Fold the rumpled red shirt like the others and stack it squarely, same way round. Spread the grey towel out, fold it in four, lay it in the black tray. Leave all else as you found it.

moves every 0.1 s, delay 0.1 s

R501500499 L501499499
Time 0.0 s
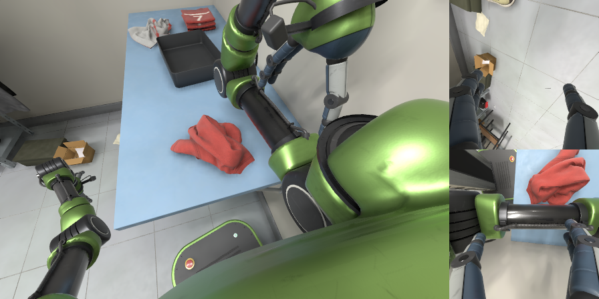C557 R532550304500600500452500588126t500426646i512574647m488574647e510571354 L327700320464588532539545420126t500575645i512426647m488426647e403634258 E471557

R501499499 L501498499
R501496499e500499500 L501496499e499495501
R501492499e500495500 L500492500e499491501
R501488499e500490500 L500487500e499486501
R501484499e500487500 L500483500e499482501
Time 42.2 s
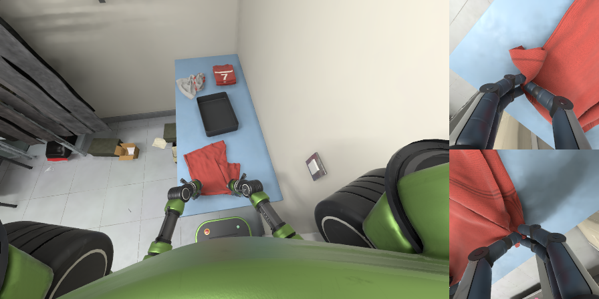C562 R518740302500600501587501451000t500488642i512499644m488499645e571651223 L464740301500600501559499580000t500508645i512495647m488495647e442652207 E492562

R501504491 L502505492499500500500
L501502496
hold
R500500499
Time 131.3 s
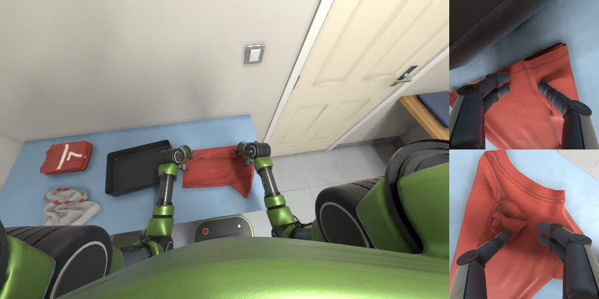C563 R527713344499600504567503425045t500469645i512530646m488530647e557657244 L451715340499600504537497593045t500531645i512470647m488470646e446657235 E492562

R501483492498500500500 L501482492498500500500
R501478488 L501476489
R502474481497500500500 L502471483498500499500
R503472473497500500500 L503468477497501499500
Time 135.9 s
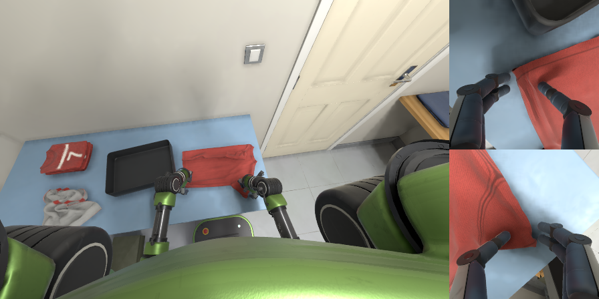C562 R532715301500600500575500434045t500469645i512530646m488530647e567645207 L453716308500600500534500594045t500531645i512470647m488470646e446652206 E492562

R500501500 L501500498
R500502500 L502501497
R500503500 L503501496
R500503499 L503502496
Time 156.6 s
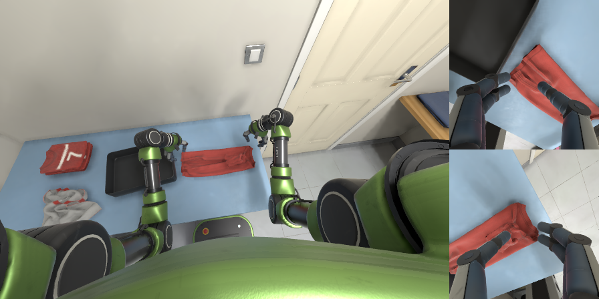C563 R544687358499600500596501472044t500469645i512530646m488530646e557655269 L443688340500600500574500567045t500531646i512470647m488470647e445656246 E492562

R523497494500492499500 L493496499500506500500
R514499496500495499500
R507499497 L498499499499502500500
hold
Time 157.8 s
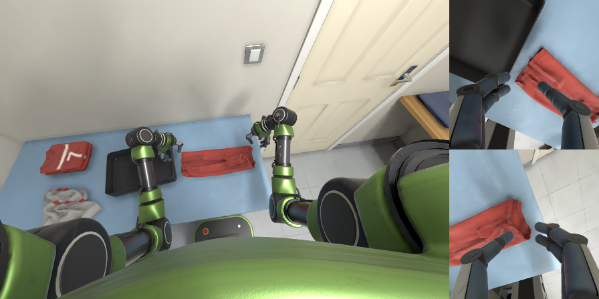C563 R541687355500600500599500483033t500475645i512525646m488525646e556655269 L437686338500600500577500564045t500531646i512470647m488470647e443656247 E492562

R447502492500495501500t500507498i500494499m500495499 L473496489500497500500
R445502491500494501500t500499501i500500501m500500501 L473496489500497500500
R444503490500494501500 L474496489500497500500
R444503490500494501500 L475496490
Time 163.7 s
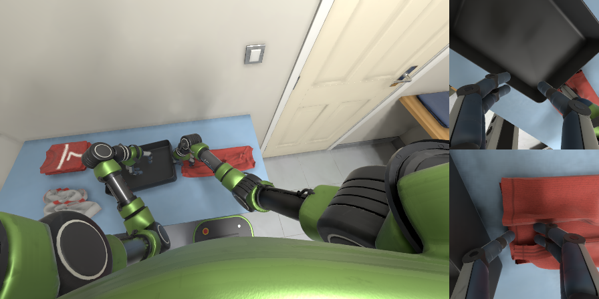C563 R448718339500600500599500515030t500476645i512523647m488523647e526647281 L407684322501600501566499575045t500531646i512470647m488470647e442657242 E492562

hold
R501503499m500499500
R501502499
hold
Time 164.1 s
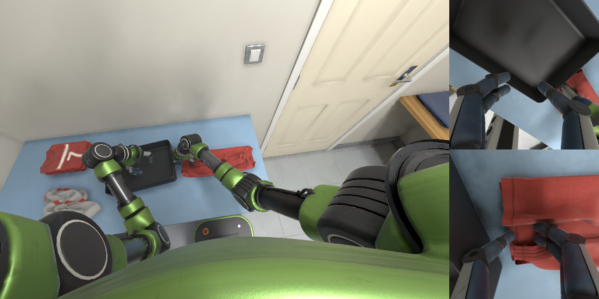C563 R447718339500600500599500515030t500476645i512523646m488523646e525646282 L407684322501600501566499575045t500531646i512470647m488470647e442657242 E492562

Rt500499500
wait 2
Rt500504500i500495500m500495500
hold
Rt500505500
R502503499t500505500i500496500m500496500
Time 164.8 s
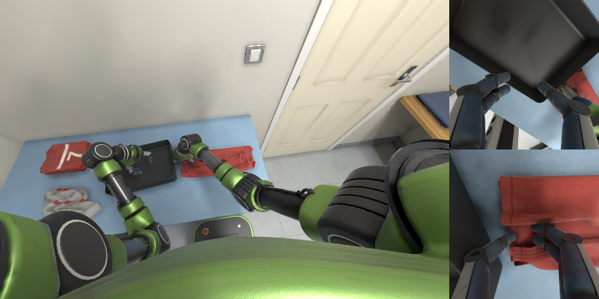C563 R447718339500600500599500515023t500479645i512519646m488519646e525647282 L407684322501600501566499575045t500531646i512470647m488470647e442657242 E492562

Rt500505500i500496500m500496500
Rt500505500i500496500m500496500
Rt500504500i500496500m500496500
Rt500504500i500496500
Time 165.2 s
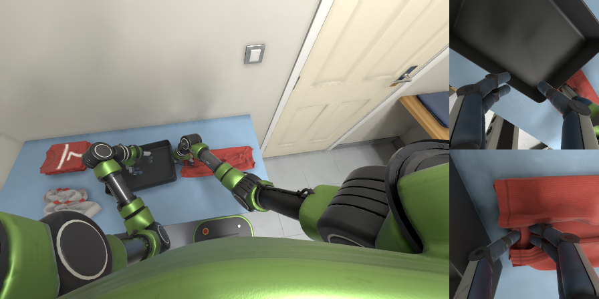C563 R447718339500600500599500515012t500486645i512515646m488515646e525647282 L407684322501600501566499575045t500531646i512470647m488470647e442657242 E492562

Rt500504501i500496501m500497501
Rt500504501i500496501m500497501
Rt500505500i500496500m500496500
Rt500506500i500495500m500495500
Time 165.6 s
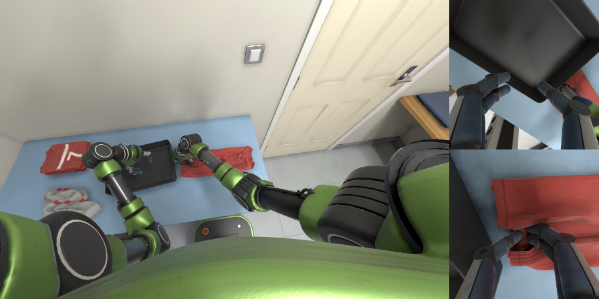C563 R447718339500600500599500515004t500490646i512511647m488512647e525647282 L407684322501600501566499575045t500531646i512470647m488470647e442657242 E492562

Rt500506500i500494500m500495500
Rt500506500m500495500
R502503498t500501499i500494499m500494499
R502503498i500498499m500493499
Rt500505498i500497499m500498499
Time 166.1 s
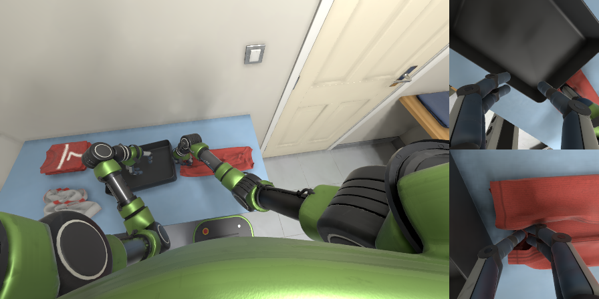C563 R447718339500600501599500515000t500492647i512508648m488509647e525647282 L407684322501600501566499575045t500531646i512470647m488470647e442657242 E492562

Rt500516493i500489495m500491495
Rt500526486i500481491m500483491
Rt500532479i500475486m500476487
hold
Ri500476487
hold
R502503499
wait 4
R503500499
R503496499
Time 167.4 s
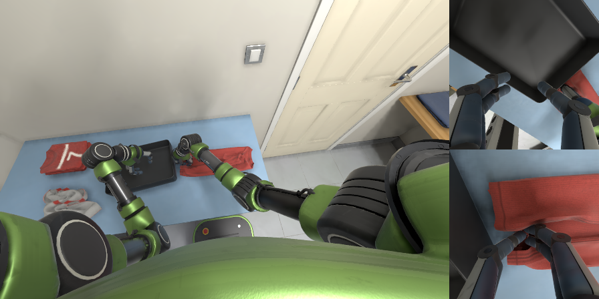C563 R447718339500600500599500515000t500495645i512507646m488507646e525647282 L407684322501600501566499575045t500531646i512470647m488470647e442657242 E492562

R504490499
R505484499500500501500
R507477500
R509473500499500502500
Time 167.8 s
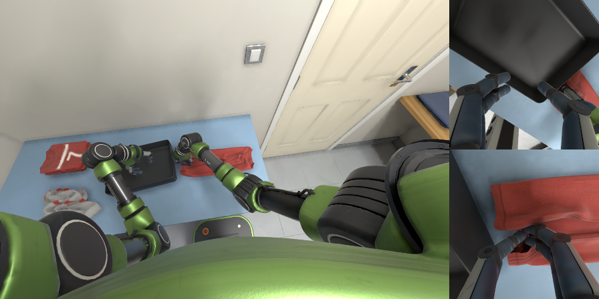C563 R449714339499600500599500515000t500495645i512507646m488507646e527648280 L407684322501600501566499575045t500531646i512470647m488470647e442657242 E492562

R511471501499500502500
R513471501499500503500 L501500499
R516472501499500503500
R518474502499500503500
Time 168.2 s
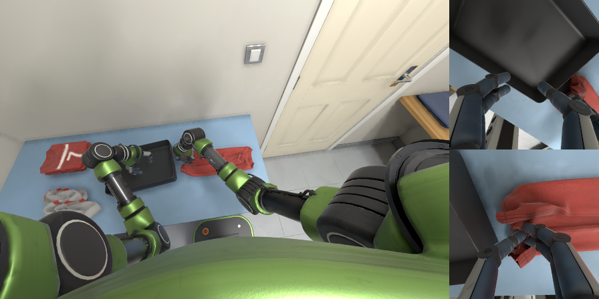C563 R452705339497600499599504515000t500495645i512507646m488507646e530649279 L407684322501600501566499575045t500531646i512470647m488470647e442657242 E492562

R519478502499500503500
R517482501500500503500
R515486501
R512490500500500502500
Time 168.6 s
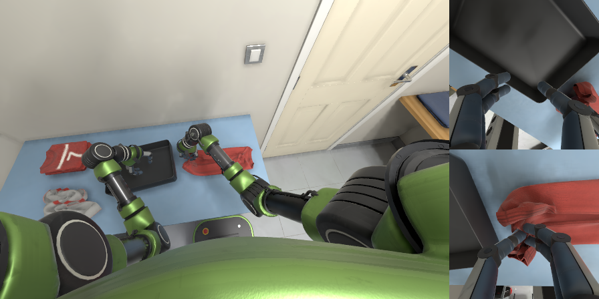C563 R457699340493600499599507515000t500495645i512507646m488507646e534651277 L407685322501600501566499575045t500531646i512470647m488470647e442657242 E492562

hold
R504497500
hold
hold
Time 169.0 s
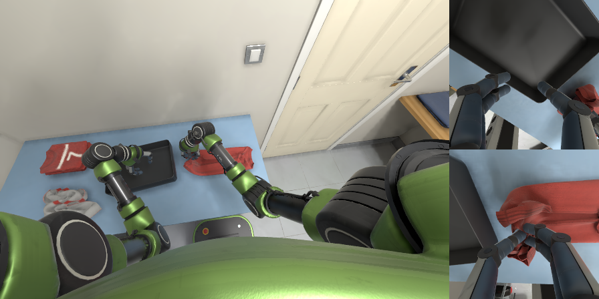C563 R459697340492600499599508515000t500495645i512507646m488507646e535651277 L407685322501600500566499575045t500531646i512470647m488470647e442657242 E492562

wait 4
R503496499
R506493500500500501500
R510489500500500502500
R514486501500500503500
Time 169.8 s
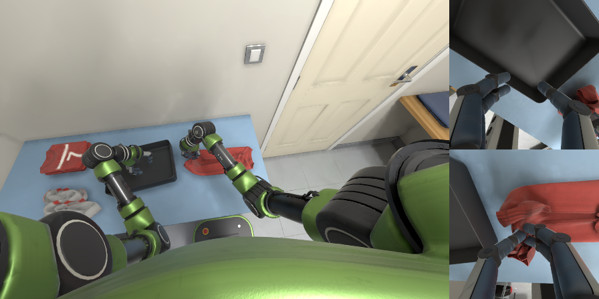C563 R460696341491600499599509515000t500495645i512507646m488507646e536651277 L407685322501600501566499575045t500531646i512470647m488470647e442657242 E492562

R518483501500500503500
R522480502499500504500m500478488
R525479503499500504500
R528480503499500505500
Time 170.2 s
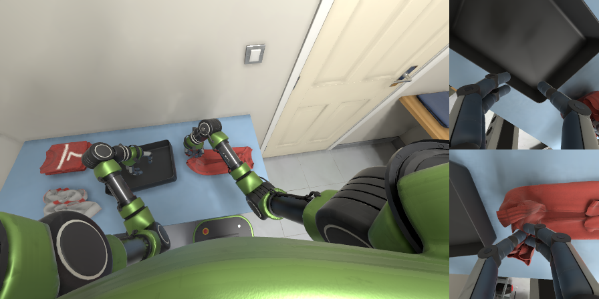C563 R466690341487599498598513515000t500495645i512507646m488507646e539652275 L407685322501600501566499575045t500531646i512470647m488470647e442657242 E492562

R529482503499500505500
R531484503499500506500
R531486503499500506500
R532488503499500506500
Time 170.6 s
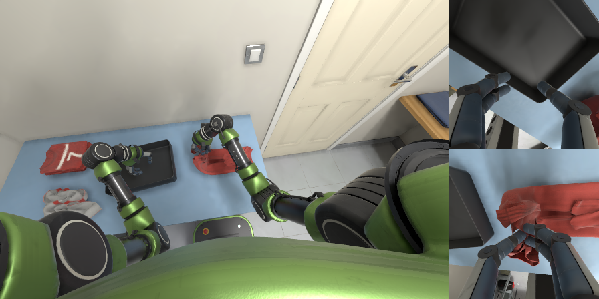C563 R474685342482598497597518515000t500495645i512507646m488507646e543653274 L407685322501600501566499575045t500531646i512470647m488470647e442657242 E492562

R532489503499500505500
R533492503499500505500
R534495503499500506500
R534498504499500506500
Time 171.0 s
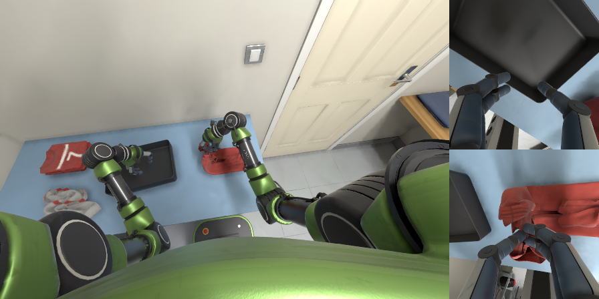C563 R484682344476597496596525514000t500495645i512507646m488507646e547654272 L407685322501600501566499575045t500531646i512470647m488470647e442657242 E492562

R534500504499500506500
R534501503499500506500
R534502503499500506500
R534503503499500506500
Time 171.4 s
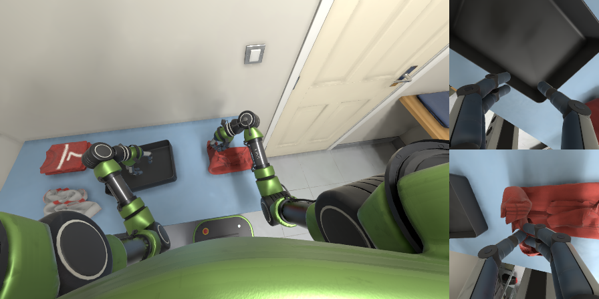C563 R496682345468595495594532514000t500495645i512507646m488507646e551655269 L406685322501600501566499575045t500531646i512470647m488470647e442657242 E492562

R533506503499500506500
R533508503499500506500
R532511503499500505500
R531514503500500505500
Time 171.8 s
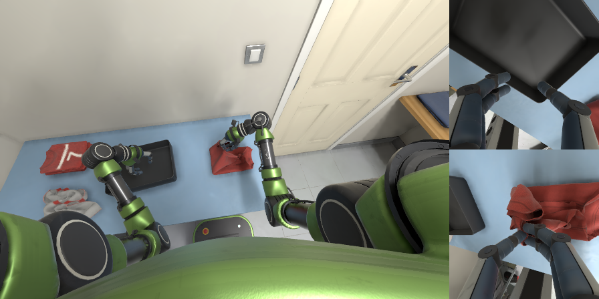C563 R506684347462592494591539513000t500495645i512507646m488507646e554656268 L406684322501600501566499575045t500531646i512470647m488470647e442657242 E492562

R529516503500500505500
R528518503500500505500
R526520503499500504500
R525522503499500504500
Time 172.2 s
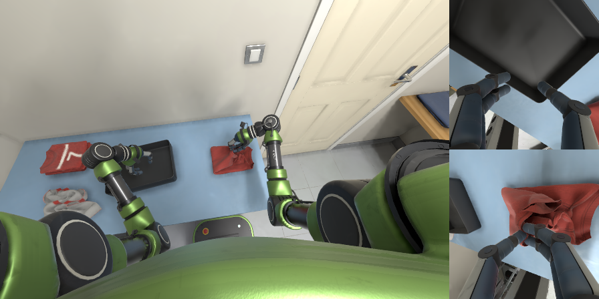C563 R515690348456590494589544513000t500495645i512507646m488507646e556656268 L406684322501600501566499575045t500531646i512470647m488470647e442657242 E492562

R522524502499500504500
R520526501
R517528501500500503500
R514529501
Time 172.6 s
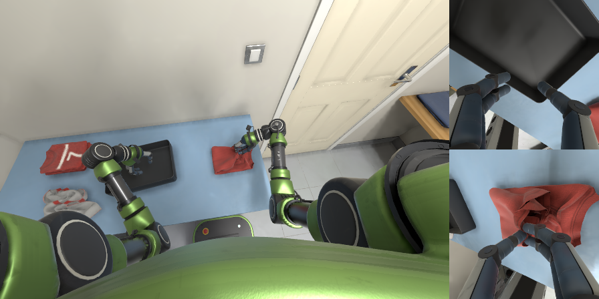C563 R522698349453588493587548513000t500495645i512507646m488507646e557655269 L406684322500600501566499575045t500531646i512470647m488470647e442657242 E492562

R511527500
R508524500500500501500
R505519500
R503514500
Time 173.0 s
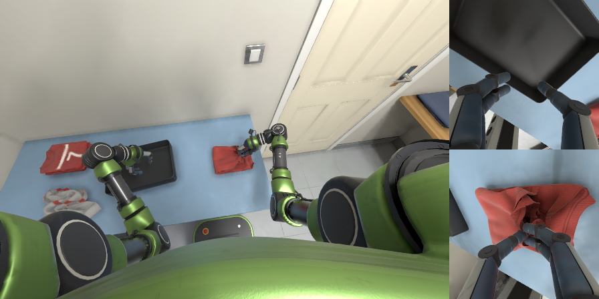C563 R525706349451587493586549513000t500495645i512507646m488507646e558655270 L406684322500600501566499575045t500531646i512470647m488470647e442657242 E492562

hold
R501503499
hold
hold
R500500499
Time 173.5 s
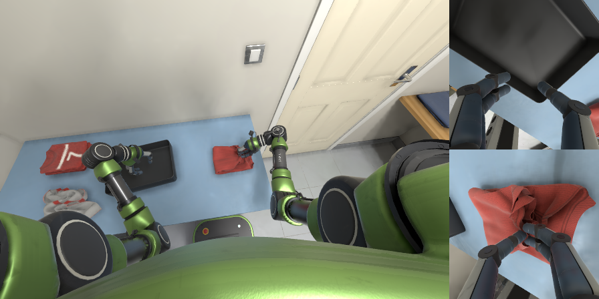C563 R525709349451587493586549513000t500495645i512507646m488507646e558655271 L406684322500600501566499575045t500531646i512470647m488470647e442657242 E492562

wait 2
R501497499500500501500
R501494499
R503491499
R505489498
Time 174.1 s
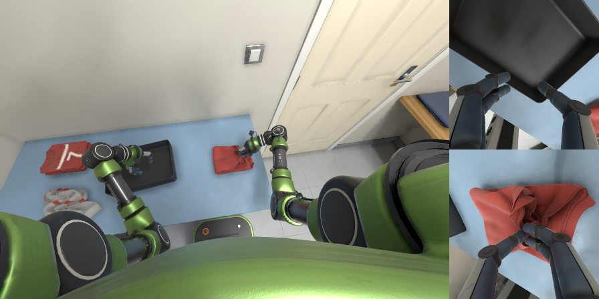C563 R525708349450587493586550513000t500495645i512507646m488507646e558655271 L406684322500600500566499575045t500531646i512470647m488470647e442657242 E492562

R509488498
R513489497
R517494498
R519501499
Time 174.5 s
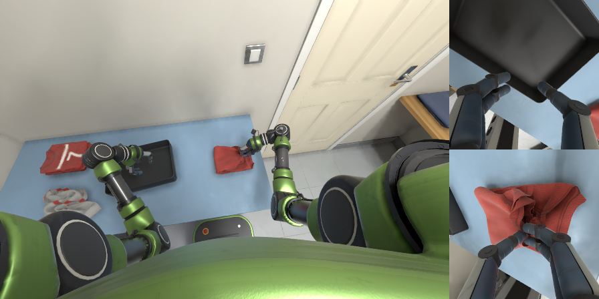C563 R528705349450587493586550513000t500495645i512507646m488507646e559655270 L406684322500600501566499575045t500531646i512470647m488470647e442657242 E492562

R519508499
R517512500
R513513499
R508513499
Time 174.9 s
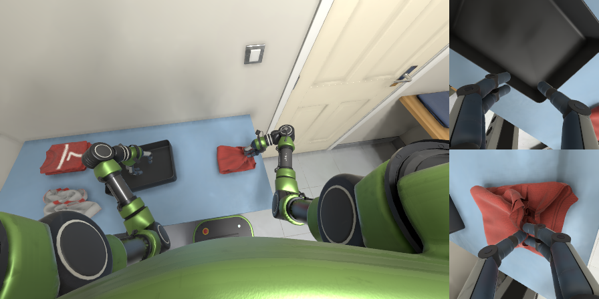C563 R534707349450586493586550513000t500495645i512507646m488507646e560655271 L406684322500600501566499575045t500531646i512470647m488470647e442657242 E492562

R504511499
R502509499
hold
R501503499
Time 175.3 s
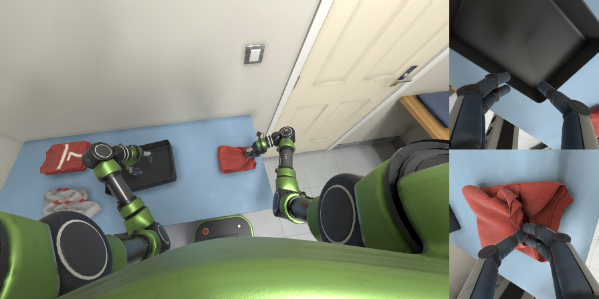C563 R536711349450586492585550513000t500495645i512507646m488507646e560655272 L406684322500600501566499575045t500531646i512470647m488470647e442657242 E492562

hold
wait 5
R499499499
hold
hold
